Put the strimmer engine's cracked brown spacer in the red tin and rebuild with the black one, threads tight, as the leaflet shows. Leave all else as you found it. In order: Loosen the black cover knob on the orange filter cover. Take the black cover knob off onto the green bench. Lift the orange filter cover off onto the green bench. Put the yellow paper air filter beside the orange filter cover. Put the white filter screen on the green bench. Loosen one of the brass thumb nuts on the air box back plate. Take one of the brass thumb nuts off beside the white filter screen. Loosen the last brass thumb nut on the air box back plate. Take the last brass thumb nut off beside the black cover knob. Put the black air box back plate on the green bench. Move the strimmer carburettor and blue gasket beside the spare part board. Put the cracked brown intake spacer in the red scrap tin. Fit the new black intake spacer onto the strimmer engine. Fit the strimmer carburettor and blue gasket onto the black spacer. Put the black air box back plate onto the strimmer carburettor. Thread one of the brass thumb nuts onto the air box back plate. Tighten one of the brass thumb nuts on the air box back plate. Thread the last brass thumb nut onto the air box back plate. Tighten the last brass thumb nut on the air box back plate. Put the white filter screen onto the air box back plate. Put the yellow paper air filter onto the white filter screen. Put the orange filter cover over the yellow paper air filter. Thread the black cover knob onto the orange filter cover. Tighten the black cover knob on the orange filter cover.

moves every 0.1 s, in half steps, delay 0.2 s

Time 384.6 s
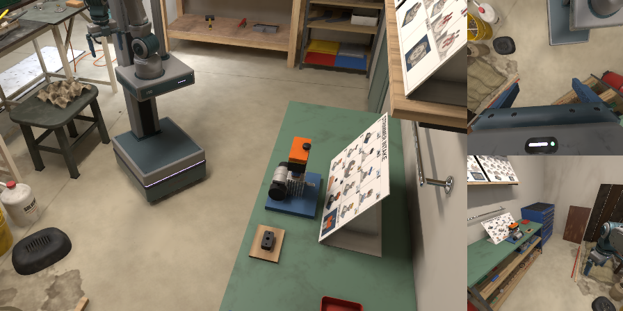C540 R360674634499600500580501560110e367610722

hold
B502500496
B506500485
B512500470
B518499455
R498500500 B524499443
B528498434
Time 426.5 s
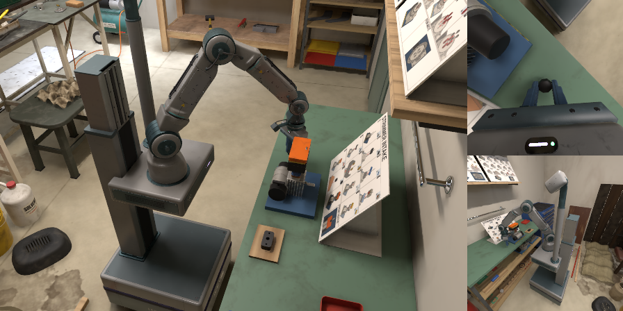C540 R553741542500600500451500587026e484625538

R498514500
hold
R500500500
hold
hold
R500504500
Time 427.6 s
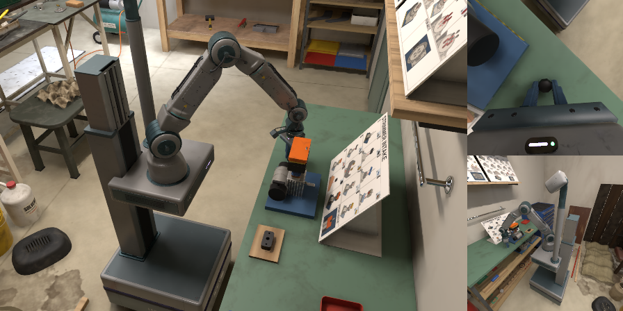C540 R553747542500600500452500588026e488628539

hold
hold
R500500500500500500540
R500500500500500500540
R500500500500500500540
R500500500500500500518
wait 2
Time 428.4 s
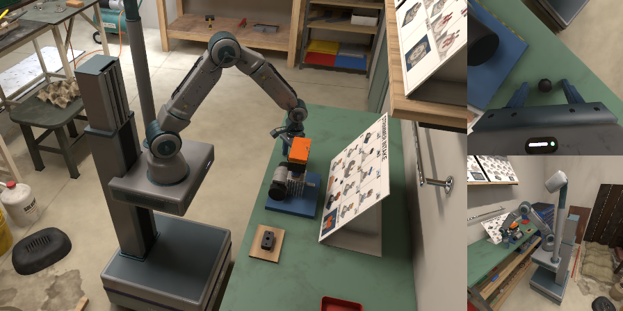C540 R553747542500600500452500588069e488628539

R500494500
R500476500
R500452500500506500500
R500424500500528500500
R500402500500550500500
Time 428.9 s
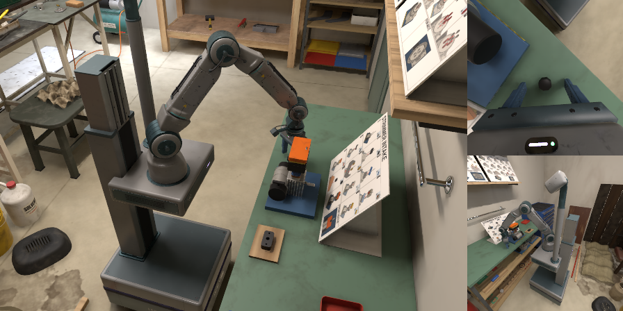C540 R553742542500600500453500588078e486626538

R500388500500568500500
R500382498500580500500
R500380496500584500500
R498382488500586502500
R499386470500588502500
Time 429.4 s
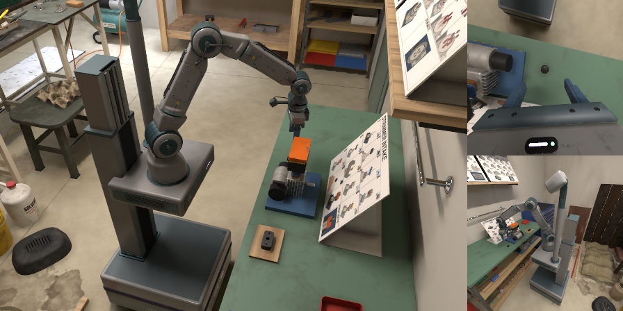C540 R553716542501600500506500600078e475620538

R499396450500590502500
R497412424500588500500
R498432406500588500500
R496454390500588502500
R496472386500586502500e510502488
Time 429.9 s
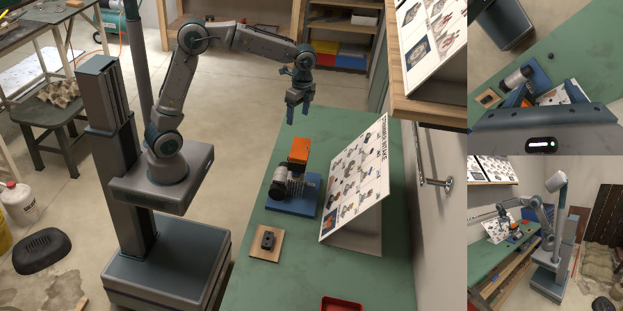C540 R553689529501600500576500565078e466616534

R496484388500582500500e514504490
R496492398500574500500e518506490
R495506420500564500500
R499520448500552500500
R498524474498536500500
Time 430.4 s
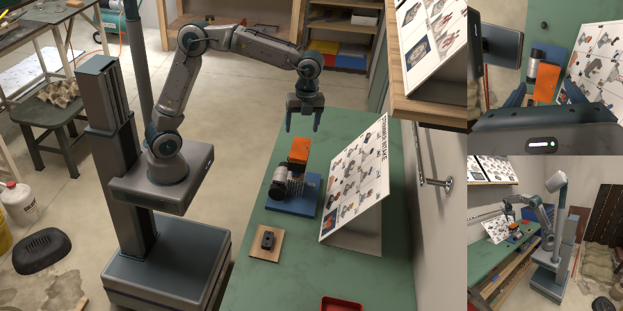C540 R551683499500600501600500490078e469616530

R500520490498520500500
R500510500500508500500
hold
hold
hold
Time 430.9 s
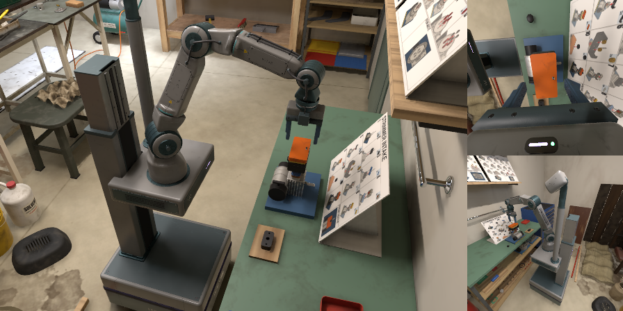C540 R551687496500600500596500472078e471617530

hold
R500514498
R500526498
R500538500
R500540500
R500534500
R500522500
